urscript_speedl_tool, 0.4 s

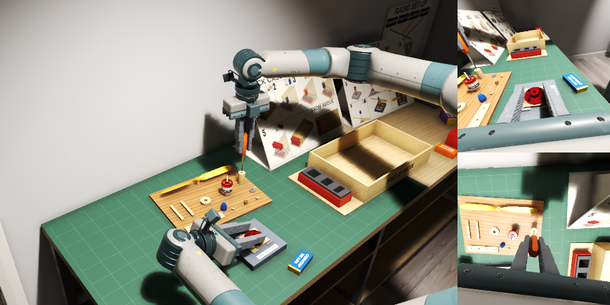R 76 691 1068, 1 100 0, 86 -1 50, 20. L 99 781 803, 70 37 61, 66 0 -75, 45. Base. Camera 835, 3 56 83, 100 -5 0

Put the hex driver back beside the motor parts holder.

speedl(in_tool([0.000, 0.000, 0.020, 0.00, 0.00, 0.00]), a=5) # right
rq_move(255) # right
speedl(in_tool([0.000, 0.000, 0.000, 0.00, 0.00, 0.00]), a=5) # left
rq_move(166) # left
set_base([0.000, 0.000, 0.000])
